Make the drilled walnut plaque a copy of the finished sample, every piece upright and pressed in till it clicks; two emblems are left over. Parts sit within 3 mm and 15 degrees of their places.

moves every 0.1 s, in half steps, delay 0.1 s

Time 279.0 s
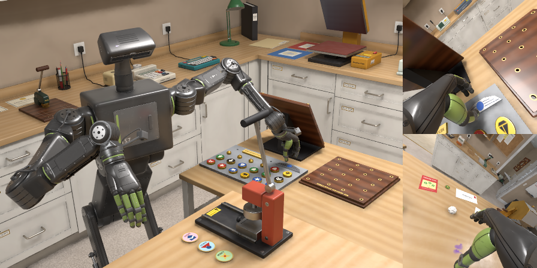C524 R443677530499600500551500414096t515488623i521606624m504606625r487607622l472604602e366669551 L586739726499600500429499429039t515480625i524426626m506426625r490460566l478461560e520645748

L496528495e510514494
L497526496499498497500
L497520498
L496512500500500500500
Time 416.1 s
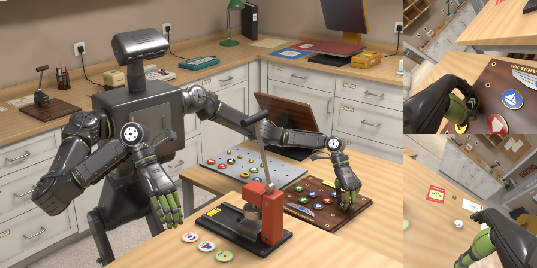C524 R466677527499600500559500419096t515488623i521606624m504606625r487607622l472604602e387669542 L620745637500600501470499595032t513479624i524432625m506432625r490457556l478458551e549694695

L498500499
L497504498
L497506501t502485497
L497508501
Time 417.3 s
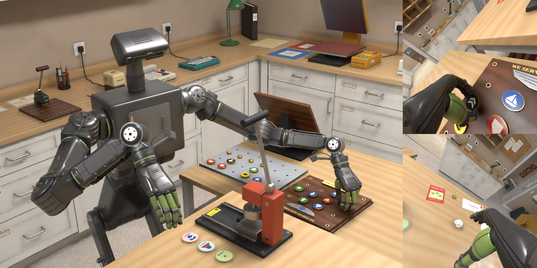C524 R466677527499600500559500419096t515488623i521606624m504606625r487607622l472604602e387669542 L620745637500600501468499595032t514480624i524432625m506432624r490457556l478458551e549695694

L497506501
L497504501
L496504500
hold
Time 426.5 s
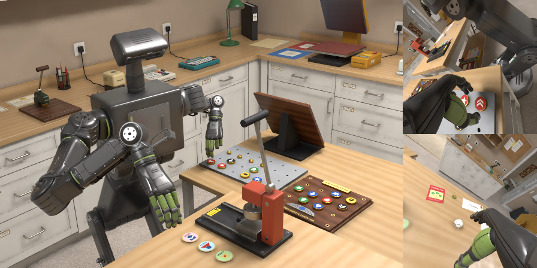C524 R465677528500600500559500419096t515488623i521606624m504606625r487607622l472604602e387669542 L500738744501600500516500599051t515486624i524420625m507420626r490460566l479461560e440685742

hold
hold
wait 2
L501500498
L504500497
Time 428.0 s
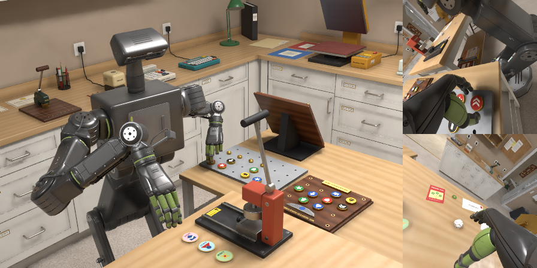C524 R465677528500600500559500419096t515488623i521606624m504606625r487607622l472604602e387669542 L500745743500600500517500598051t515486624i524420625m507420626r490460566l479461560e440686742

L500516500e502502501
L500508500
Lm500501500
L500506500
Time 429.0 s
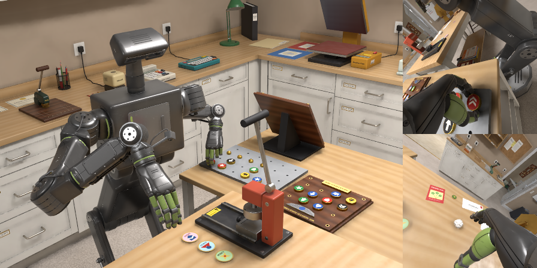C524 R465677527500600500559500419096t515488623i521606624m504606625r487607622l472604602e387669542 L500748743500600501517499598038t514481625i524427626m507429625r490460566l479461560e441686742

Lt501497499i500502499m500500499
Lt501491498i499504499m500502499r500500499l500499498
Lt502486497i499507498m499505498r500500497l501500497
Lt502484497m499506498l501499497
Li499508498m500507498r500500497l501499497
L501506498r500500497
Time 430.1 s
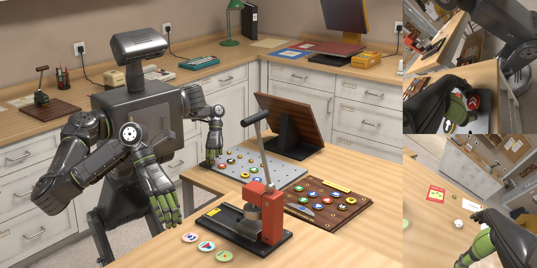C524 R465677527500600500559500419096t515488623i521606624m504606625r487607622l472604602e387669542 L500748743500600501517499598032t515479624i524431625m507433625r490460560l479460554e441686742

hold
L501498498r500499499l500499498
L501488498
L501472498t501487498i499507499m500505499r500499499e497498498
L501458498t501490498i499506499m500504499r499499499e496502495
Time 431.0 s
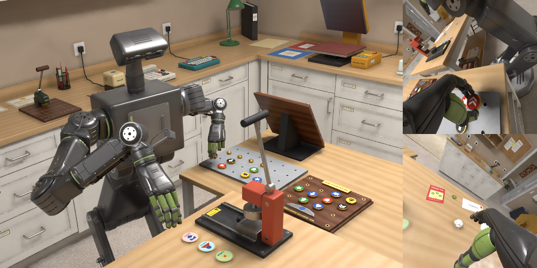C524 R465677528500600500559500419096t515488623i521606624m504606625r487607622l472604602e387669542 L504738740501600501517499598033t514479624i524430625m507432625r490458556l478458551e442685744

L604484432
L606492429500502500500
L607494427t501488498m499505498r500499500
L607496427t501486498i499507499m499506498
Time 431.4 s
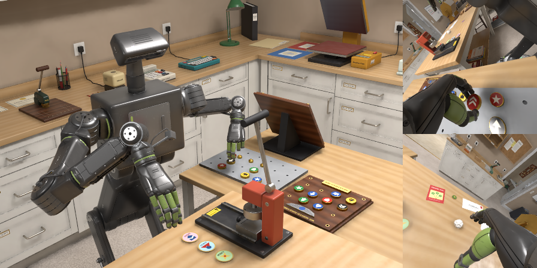C524 R465677528500600500559500419096t515488623i521606624m504606625r487607622l472604602e387669542 L523734728500600501518499598033t514479624i524430625m507432625r490458556l478458551e461690750

L606498429500502500500t501485497i499508498
L606498429m500506498
L606496429
L605496431
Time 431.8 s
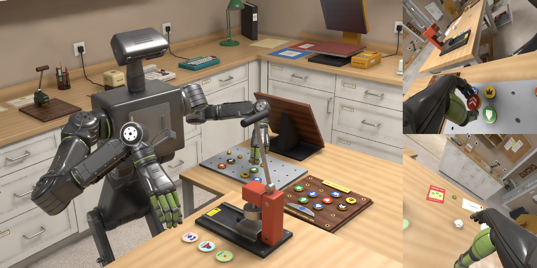C524 R466677528499600500559500419096t515488623i521606624m504606625r487607622l472604602e387669542 L550734710499600501520499598032t514479624i524431625m506432625r490457556l478458551e488694751

L604498430499502497500
L605498428
L606496429498502499500
L605498428
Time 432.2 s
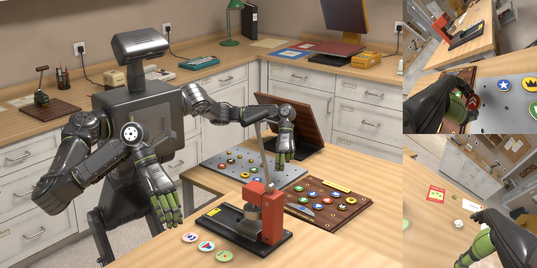C524 R466677527499600500559500419096t515488623i521606624m504606625r487607622l472604602e387669542 L571734697500600501521499598032t514479624i524431625m506432625r490457556l478458551e514693744

L597498433
L586498440499502497500
L578498447
L567498455
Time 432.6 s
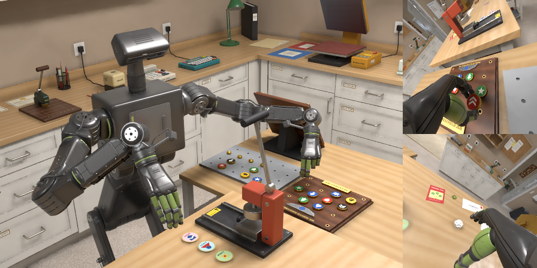C524 R466677527499600500559500419096t515488623i521606624m504606625r487607622l472604602e387669542 L595734680499600501522499598032t514479624i524431625m506432625r490457556l478458551e537686732

L554500464
L534502476
L518502485
L504502493499500497500t501488498i499507499m500505498
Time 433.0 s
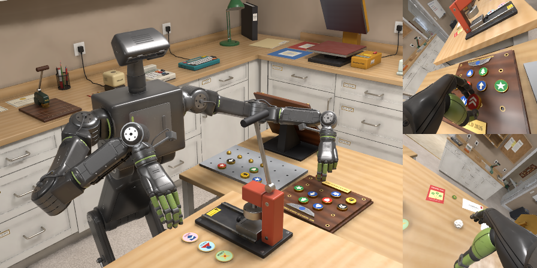C524 R466677527499600500559500419096t515488623i521606624m504606625r487607622l472604602e387669542 L608735672499600501522499598032t514479624i524431625m506432625r490457556l478458551e547683719

Lt501490498i499506499
hold
Lm500504499
hold
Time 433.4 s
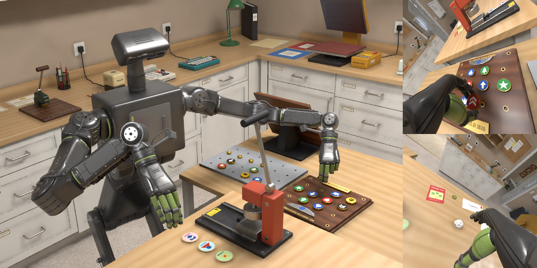C524 R466677527499600500559500419096t515488623i521606624m504606625r487607622l472604602e387669542 L609735672500600501522499598032t514479624i524430625m506432625r490457556l478458551e548683718

hold
L496494500
L495494502
hold
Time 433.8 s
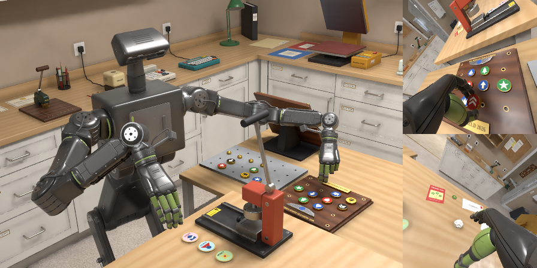C524 R466677527499600500559500419096t515488623i521606624m504606625r487607622l472604602e387669542 L609735671500600501522499597033t514479624i524431625m506432625r490457556l478458551e548683718

hold
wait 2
L496496500
hold
hold
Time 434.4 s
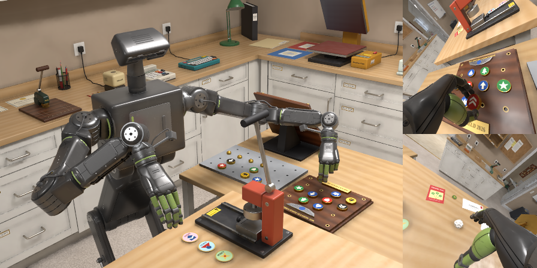C524 R466677527499600500559500419096t515488623i521606624m504606625r487607622l472604602e387669542 L609735671500600501522499597033t514479624i524431625m506432625r490457556l478458551e548683718

hold
L497514501500498500500
L497530498500496500500
L496536495500496500500
L497532498
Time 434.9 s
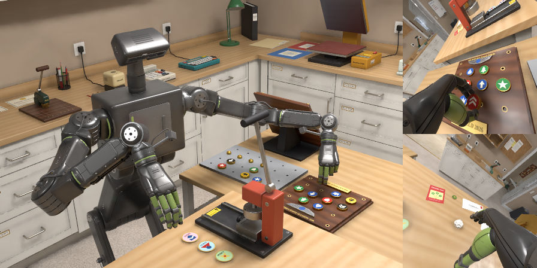C524 R466677527499600500559500419096t515488623i521606624m504606625r487607622l472604602e387669542 L608737671500600501521499598033t514479624i524431625m506432625r490457556l478458551e547685718

L497524501
L497518501
L497512501
L497508501
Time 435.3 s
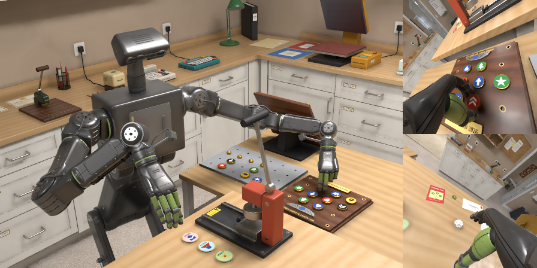C524 R466677527499600500559500419096t515488623i521606624m504606625r487607622l472604602e387669542 L608745671500600501520499598033t514479624i524431625m506432625r490457556l478458551e547688716

hold
hold
hold
Lt501495499i500503499m500502499
Lt500499500i500500501m500501500
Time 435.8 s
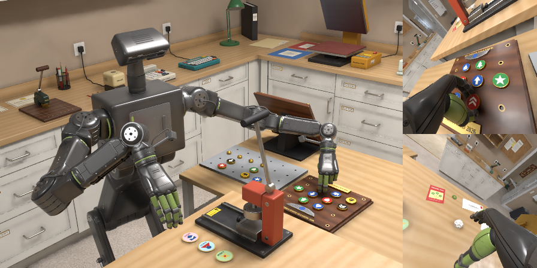C524 R466677527499600500559500419096t515488623i521606624m504606625r487607622l472604602e387669542 L608746671500600501520499598033t514479624i524431625m506432625r490457556l478458551e547688715

Lt500502500i500498500m500498500
Lt500504500i500496500m500495500
Lt500506500i500492499m500490500r500501502l500501501
Lt501504500i500494500m500492500r500500504l501503503
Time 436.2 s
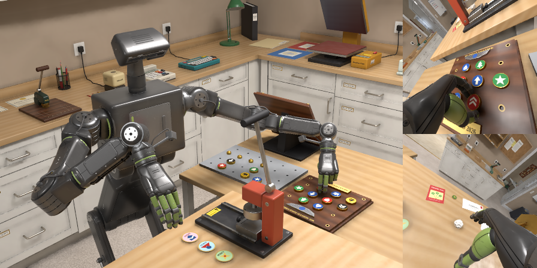C524 R466677527499600500559500419096t515488623i521606624m504606625r487607622l472604602e387669542 L608746671500600501520499598039t514482624i524427626m506429625r490457556l478458551e547688715

Lt501501500r500501504l500501504
Lt501499500m500499500l500501503
L496492500r500503504l500499504
L496484500r500502504l501501504
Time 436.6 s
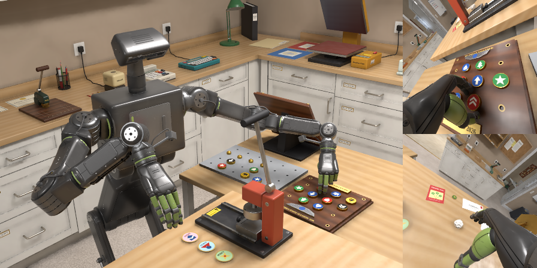C524 R466677527499600500559500419096t515488623i521606624m504606625r487607622l472604602e387669542 L608746671500600501520499598047t515484624i524422626m506422625r490458561l478460555e547688715

L498480503r500501504l501501504
L499482506
L500486516503500499500r500500502
L501492531
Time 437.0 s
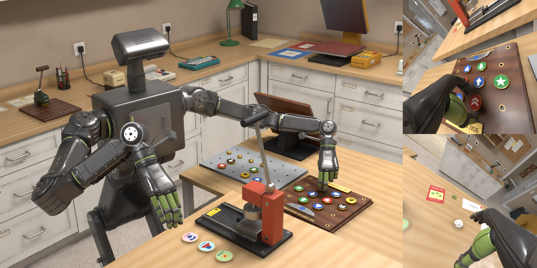C524 R466677527499600500559500419096t515488623i521606624m504606625r487607622l472604602e387669542 L608743672500600501520499598047t515484624i524422626m506422625r490460565l479461559e547687717

L501498535504500497500
L501502528
L500504516503500499500
L499508506
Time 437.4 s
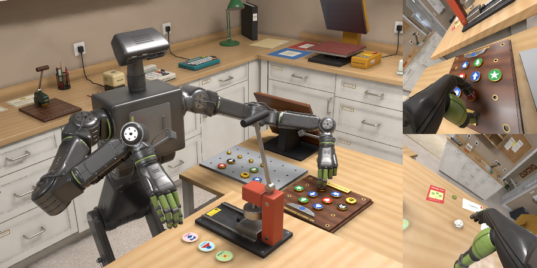C524 R466677527499600500559500419096t515488623i521606624m504606625r487607622l472604602e387669542 L609743678501600503520497598047t515484624i524422626m506422625r490460566l479461559e546685719

L497510501
L497514501
L497518501
L496522503
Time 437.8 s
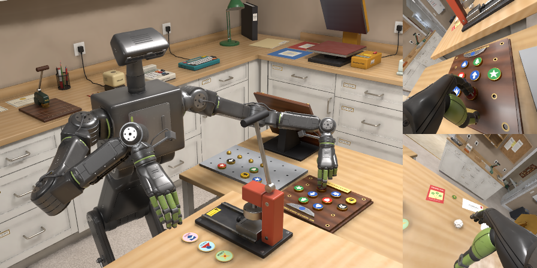C524 R465677527500600500559500419096t515488623i521606624m504606625r487607622l472604602e387669542 L609744678501600503520497598046t515484624i524424625m506423625r490460566l479461559e547686718

L496522503
L498522503
Li500497501m500498501
hold
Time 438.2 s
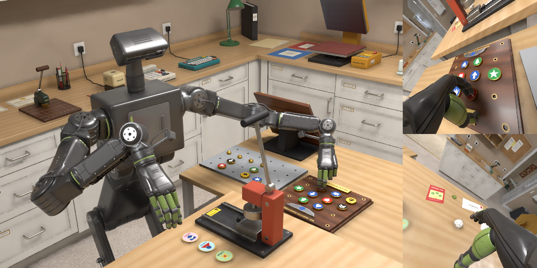C524 R465677527500600500559500419096t515488623i521606624m504606625r487607622l472604602e387669542 L609744678501600502520498598045t515484624i524424625m506424625r490460566l479461559e547686717

Li499496501
L496512503t500502500i499494501m500495501
L496498503i499493501
L496482503i499493500m500495501
L492466502i500494500m500496501
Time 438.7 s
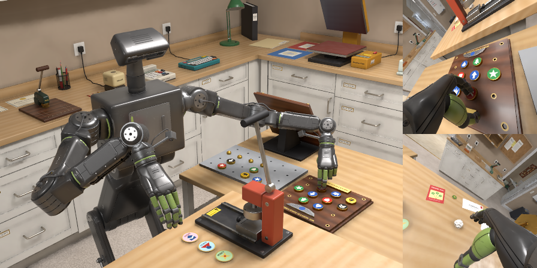C524 R466677527499600500559500419096t515488623i521606624m504606625r487607622l472604602e387669542 L609744679501600503520497598051t515486624i523420626m506420626r490460566l479461559e546686718

L479458509503498499500i501501500m500500499
L457464519500496500500i501503500m500502499e468502549
L443470528e452524549
L425480540499494502500e433538554
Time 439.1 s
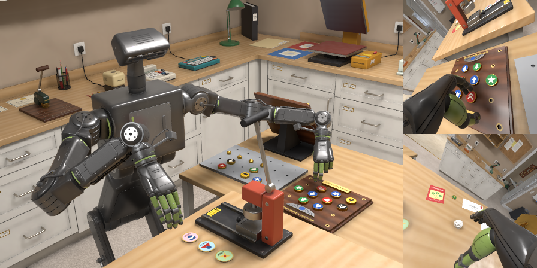C524 R466677527499600500559500419096t515488623i521606624m504606625r487607622l472604602e387669542 L604737681501600504518496598052t515486624i524419626m506419625r490460566l479461559e543684725

L411486549499492502500m500501500e414542560
L398490555500490500500
L392492559500490500500
L388496561499490502500
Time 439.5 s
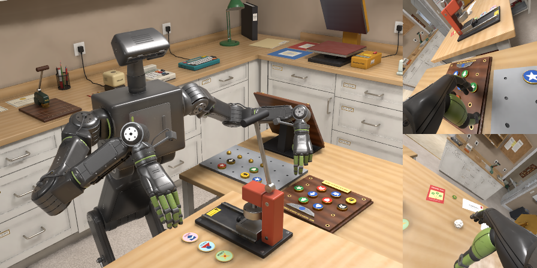C524 R466677527499600500559500419096t515488623i521606624m504606625r487607622l472604602e387669542 L584734692502600503512497599051t515486624i524420626m506420625r490460566l479461559e524693738

L386500560499492502500
L387500558499492502500
L388500557498492503500
L388502557498490503500
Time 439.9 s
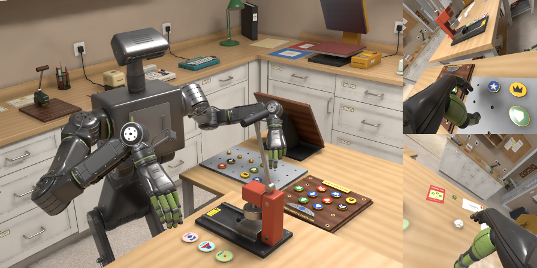C524 R466677527499600500559500419096t515488623i521606624m504606625r487607622l472604602e387669542 L560733705502600503505497600051t515486624i524420626m506420625r490460566l479461559e498699746

L387502558499490502500
L387502558499492502500
L390502558499492502500
L394504555499490502500
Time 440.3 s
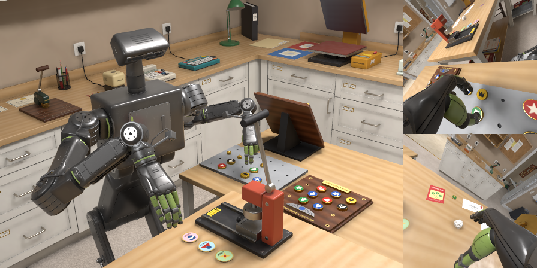C524 R466677528499600500559500419096t515488623i521606624m504606625r487607622l472604602e387669542 L536734718501600502498498600051t515486624i524420626m506420625r490460566l479461559e470698747

L400506552499490502500
L413510545499494502500
L432514535499496502500e435462484
L458518522e459458500
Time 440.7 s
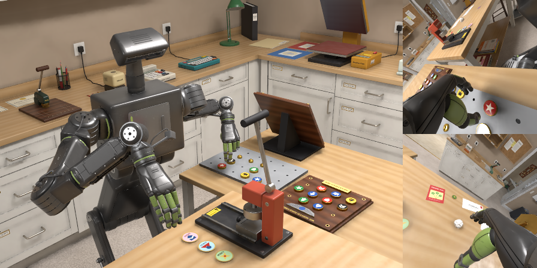C524 R465677528500600500559500419096t515488623i521606624m504606625r487607622l472604602e387669542 L515735729501600501492499600051t515486624i524420626m506420625r490460566l479461559e447694741

L482518511e483472506
L496514503e495490504
Le501496503
hold
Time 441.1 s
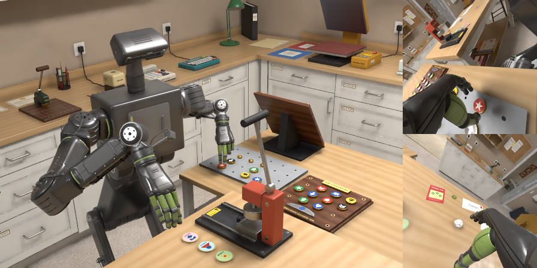C524 R465677528500600500559500419096t515488623i521606624m504606625r487607622l472604602e387669542 L511739731500600501491499600051t515486624i524420626m506420625r490460566l479461559e441687741

hold
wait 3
L504500500
hold
L503500499
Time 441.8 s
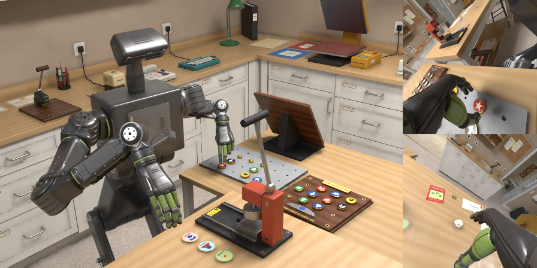C524 R465677528500600500559500419096t515488623i521606624m504606625r487607622l472604602e387669542 L511739731500600501491499600051t515486624i524420626m506420625r490460566l479461559e441687742

hold
hold
L500508500e500498500
L500520500e501494503
L502528501e502490508
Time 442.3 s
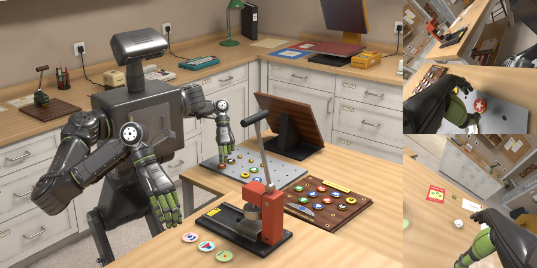C524 R465677528500600500559500419096t515488623i521606624m504606625r487607622l472604602e387669542 L512740731500600501491499600051t515486624i524420626m506420625r490460566l479461559e441687742

L502532501e504492509
L502530501e504496505
L500522500e503498502
L500516500
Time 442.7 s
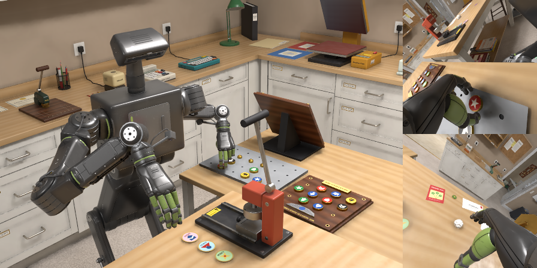C524 R465677528500600500559500419096t515488623i521606624m504606625r487607622l472604602e387669542 L512746731500600501491499600051t515486624i524420626m506420625r490460566l479461559e442686743

L500510500
hold
hold
hold
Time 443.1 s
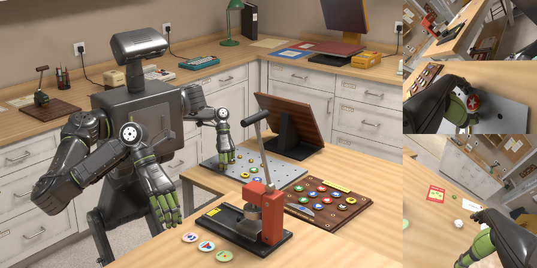C524 R465677527500600500559500419096t515488623i521606624m504606625r487607622l472604602e387669542 L512748731500600501491499600051t515486624i524420625m506421625r490460566l479461559e443686743

Lt500494500i500506500m500506500
L500504500t500488500i500512500m500512500
Lm500512500
Lt500488500i500512500m500505500
Lt500501500i500506500m501500500
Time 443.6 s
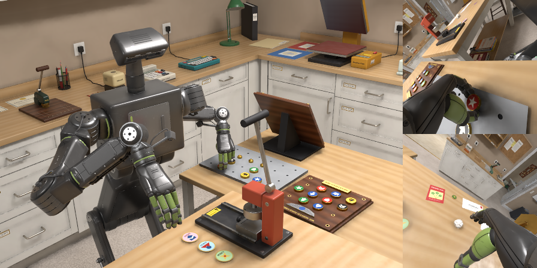C524 R465677527500600500559500419096t515488623i521606624m504606625r487607622l472604602e387669542 L512748731500600501491499600035t515480625i524429626m506431625r490460566l479461559e443686743

Lt501496499i499502499m500502499
Lt501491497i499504498m500505498r500499498l500499498
Lt502484497i499506498m499507498r500500497l501500497
Lt502484497r500500497l501500497
L502502501i499507498r500500497l501499497
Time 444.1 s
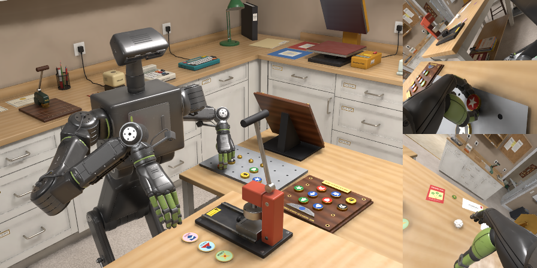C524 R465677527500600500559500419096t515488623i521606624m504606625r487607622l472604602e387669542 L512748731500600501491499600033t515479624i524430625m506432625r490459564l479461558e443686743

L500492500t501485497i499508499m500507498r500500497l501500498
L500480500r500500497l500500498
L501464498r500500497l500500498e497498498
L506456494e499504497
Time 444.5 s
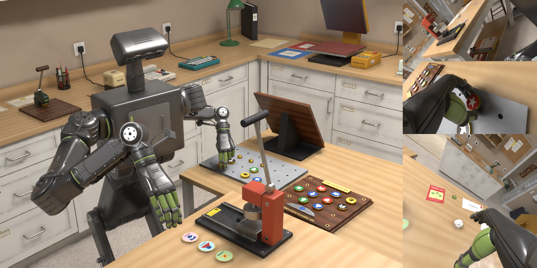C524 R465677528500600500559500419096t515488623i521606624m504606625r487607622l472604602e387669542 L512747732500600501491499600032t515479624i524431626m506432625r490460561l479461555e442685743

L524452474r500499497l500499498e514520499
L544454449e538550494
L566466427499502502500e564566497
L581478412r500499499l500499499e585554508
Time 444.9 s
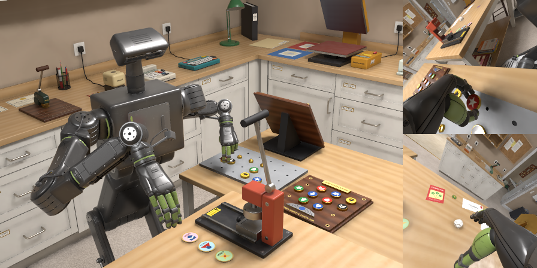C524 R465677528500600500559500419096t515488623i521606624m504606625r487607622l472604602e387669542 L517737726500600501491499600032t515479624i524431626m506432625r490459557l479460552e445691742

L587488406e595540514
L585492405e603534509
L585494405498502499500r499499499e611532502
L585496405e615528495
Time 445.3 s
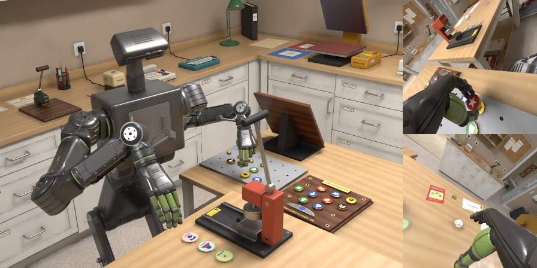C524 R466677528499600500559500419096t515488623i521606624m504606625r487607622l472604602e387669542 L535734706499600501492499600032t515479624i524431626m506432625r490458557l478459551e466701745

L584498407e618524486
L584498407e618518477
L585498405501502498500e618510470
L585498405
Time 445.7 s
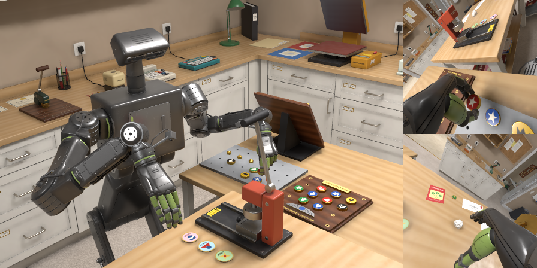C524 R466677527499600500559500419096t515488623i521606624m504606625r487607622l472604602e387669542 L554734686499600501493499600032t515479624i524431626m506432625r489458556l478459551e492706742

L585498405498502499500
L582498406
L582498406
L582498406
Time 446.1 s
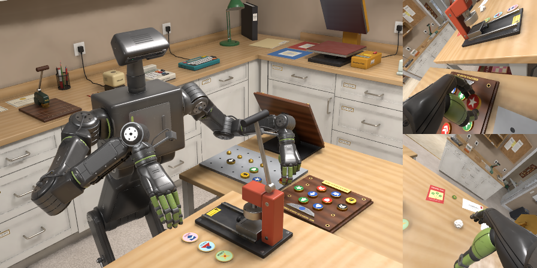C524 R466677527499600500559500419096t515488623i521606624m504606625r487607622l472604602e387669542 L573734665499600501495499600032t515479624i524431626m506432625r489458556l478459551e518704732

L584498407498502499500
L584498407e579486409
L580498410e567490397
L573498415e554488395
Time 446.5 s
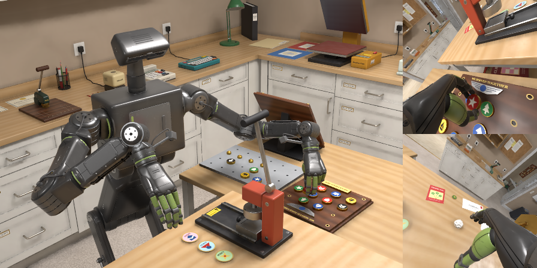C524 R466677527499600500559500419096t515488623i521606624m504606625r487607622l472604602e387669542 L589734647499600501495498600032t515479624i524431626m506432625r489458556l478459551e539700715

L559498428497502496500
L544500442
L528504463
L513504480
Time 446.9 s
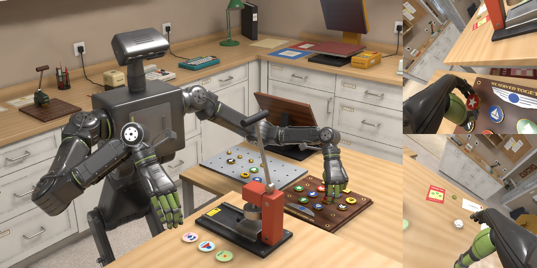C524 R466677527499600500559500419096t515488623i521606624m504606625r487607622l472604602e387669542 L605734630499600501496499600032t515479624i524431626m506432625r489458556l478459551e548696696

L502502492
hold
hold
hold
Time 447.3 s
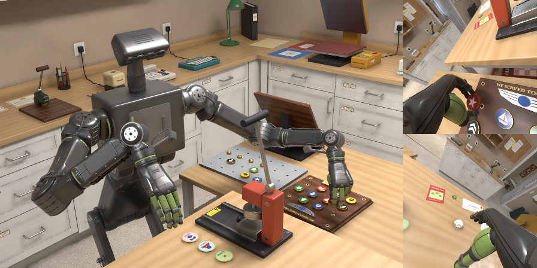C524 R466677527499600500559500419096t515488623i521606624m504606625r487607622l472604602e387669542 L608735626500600501496499600032t515479624i524431626m506432625r489458556l478459551e549696692

Lt500486497i499508498r500499500
L496496500
L493496501
L495496502
hold
